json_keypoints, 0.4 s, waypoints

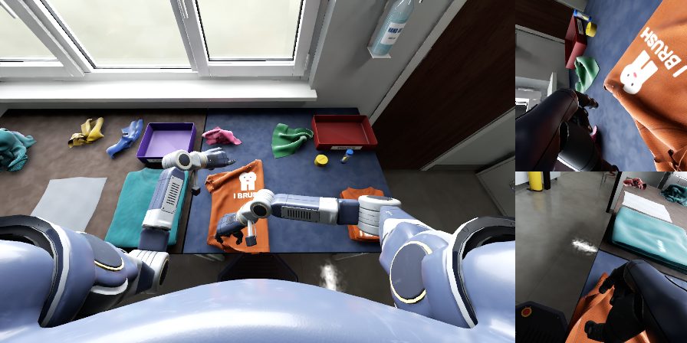R 212 103 62, -34 3 -94, 7 100 1, 29, tips 15 17 124, 15 77 125, 6 43 74, -10 40 66, -22 39 59. L 520 162 103, 46 12 -88, -25 97 0, 72, tips 15 12 123, 15 -106 124, 6 -44 74, -10 -40 66, -21 -39 60. Base. Head 0 60. Camera 100 1 776, 50 0 -87, 0 -100 0
{"right": {"points": [252.7, 100.1, 175.0, 210.2, 79.2, 62.1, 213.4, 127.7, 62.3], "thumb": [15.0, 16.6, 124.3], "index": [15.1, 77.1, 125.4], "middle": [6.1, 43.3, 74.2], "ring": [-10.2, 40.0, 66.0], "little": [-21.5, 38.8, 59.1]}, "left": {"points": [464.0, 147.6, 208.0, 508.4, 206.4, 102.7, 531.0, 117.1, 102.6], "thumb": [15.1, 12.4, 122.8], "index": [15.4, -105.9, 123.6], "middle": [6.1, -43.6, 74.2], "ring": [-9.8, -39.7, 66.2], "little": [-21.3, -38.7, 59.7]}, "base": [0.0, 0.0, 0.000], "head": [0.001, 1.051]}

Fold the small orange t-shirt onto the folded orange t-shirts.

{"right": {"points": [260.9, 105.1, 174.2, 218.0, 89.8, 61.4, 222.1, 129.8, 61.6], "thumb": [15.1, 22.6, 124.3], "index": [15.2, 70.9, 125.4], "middle": [6.1, 43.3, 73.6], "ring": [-10.4, 40.2, 65.5], "little": [-21.2, 38.8, 59.1]}, "left": {"points": [464.0, 147.1, 198.6, 511.6, 193.1, 93.3, 527.7, 129.5, 93.2], "thumb": [15.1, -4.9, 123.9], "index": [15.4, -86.5, 124.9], "middle": [6.1, -43.6, 74.1], "ring": [-9.8, -40.1, 65.8], "little": [-20.7, -38.0, 60.5]}, "base": [0.0, -0.1, 0.000]}
